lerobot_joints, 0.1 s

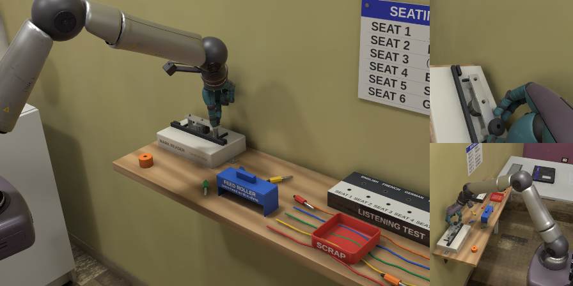R joints 17 43 9 73 33 49 -78, 668 -20 99, -1 0 -100, 67 74 -1, 29, tips 17 24 125, 24 68 125, 7 69 126, -10 43 56, -22 42 51. Torso joints 647. Base. Camera -115 -1101 701, 52 72 -45, 79 -61 -8
{"j1.pos": 17.4, "j2.pos": 43.2, "j3.pos": 9.3, "j4.pos": 72.7, "j5.pos": 33.2, "j6.pos": 49.4, "j7.pos": -77.9, "grip.pos": 30, "thumb_x.pos": 16.6, "thumb_y.pos": 24.3, "thumb_z.pos": 124.5, "index_x.pos": 24.1, "index_y.pos": 67.5, "index_z.pos": 125.2, "middle_x.pos": 6.7, "middle_y.pos": 68.6, "middle_z.pos": 125.8, "ring_x.pos": -10.3, "ring_y.pos": 42.9, "ring_z.pos": 56.0, "little_x.pos": -21.9, "little_y.pos": 41.7, "little_z.pos": 50.8, "t1.pos": 646.8, "forward.pos": 0.0, "left.pos": 0.0, "turn_left.pos": 0.0}

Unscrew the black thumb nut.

{"j1.pos": 2.2, "j2.pos": 35.2, "j3.pos": -6.2, "j4.pos": 86.2, "j5.pos": 32.7, "j6.pos": 26.5, "j7.pos": -43.2, "grip.pos": 30, "thumb_x.pos": 16.8, "thumb_y.pos": 24.5, "thumb_z.pos": 124.5, "index_x.pos": 24.1, "index_y.pos": 67.6, "index_z.pos": 125.2, "middle_x.pos": 6.6, "middle_y.pos": 69.6, "middle_z.pos": 125.8, "ring_x.pos": -10.3, "ring_y.pos": 40.9, "ring_z.pos": 58.0, "little_x.pos": -21.9, "little_y.pos": 40.7, "little_z.pos": 52.8, "t1.pos": 646.7, "forward.pos": -0.1, "left.pos": 0.1, "turn_left.pos": 0.0}
